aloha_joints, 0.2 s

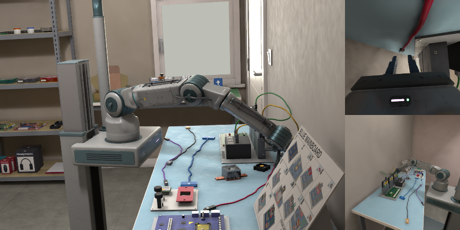R joints 20 74 16 52 44 79 57, 722 35 35, -1 88 -47, -100 -1 0, 29. Torso joints 538. Base. Camera 754 -1696 571, -26 94 -22, 97 25 -5
[0.357, 1.294, 0.283, 0.908, 0.775, 1.373, 0.996, 0.27, 0.538, 0.000, 0.000, 0.000]

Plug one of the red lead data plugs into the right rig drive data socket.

[0.353, 1.283, 0.288, 0.935, 0.784, 1.348, 0.993, 0.27, 0.538, 0.000, 0.000, 0.000]
